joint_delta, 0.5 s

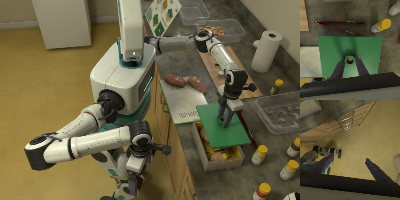R joints 33 111 -9 126 -60 99 -149, 269 -395 159, 0 0 -100, 0 -100 0, 128. L joints 111 4 -97 64 -69 95 -82, 508 -5 139, 0 0 -100, 62 -79 0, 39. Torso joints 343. Base. Camera 451 -846 1048, -23 66 -71, 94 34 2

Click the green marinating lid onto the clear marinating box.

R500500501500500500501500 L489421503418498503494490 B500500500
